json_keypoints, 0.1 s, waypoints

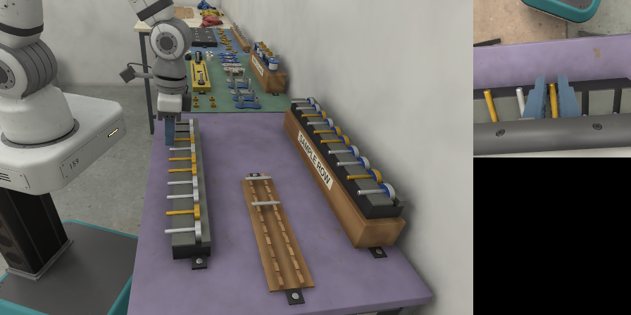R 377 46 42, -7 -3 -100, -39 92 0, 14. Camera 653 -493 404, -17 81 -57, 97 25 7
{"arm": {"points": [385.4, 50.1, 161.8, 383.3, 30.8, 42.1, 370.0, 61.9, 42.1]}}

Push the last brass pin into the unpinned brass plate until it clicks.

{"arm": {"points": [363.9, 40.8, 161.6, 369.8, 25.1, 41.6, 356.5, 56.1, 41.6]}}
